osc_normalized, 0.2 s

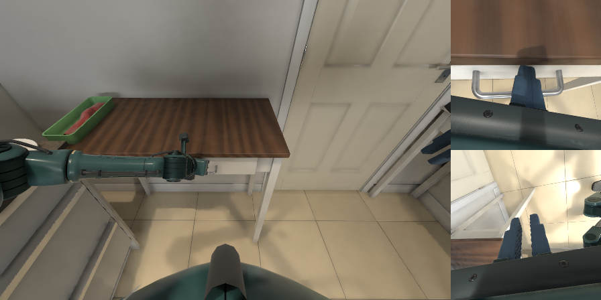R 368 -414 1039, 26 0 -97, -97 1 -26, 13. L 567 96 802, 71 -16 -69, -22 -98 0, 0. Base. Head 0 42. Camera 113 0 1279, 74 0 -67, 0 -100 0

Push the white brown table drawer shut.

[0.000, 0.000, 0.000, 0.000, 0.000, 0.000, 0.76, 0.027, 0.000, 0.000, 0.000, 0.000, 0.000, 0.92, 0.000, 0.000, 0.000, 0.000, 0.000]
